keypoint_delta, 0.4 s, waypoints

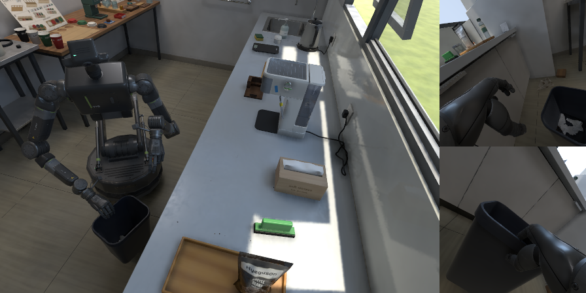R -526 1248 744, 38 90 -21, 78 -43 -44, 0, tips 16 37 124, 22 53 125, 3 52 125, -13 53 119, -27 61 108. L -284 929 827, -16 94 -32, -30 26 92, 75, tips 15 -2 124, 24 -91 126, 6 -92 125, -10 -40 66, -21 -39 60. Base. Camera 1583, 5 68 73, 100 -7 0

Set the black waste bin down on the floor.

R505522500503497494496500499t503534483i498484492m502490494r500497499l500500500 L500500500t500500500i500500500m500500500r500499499l500500500 B500500500
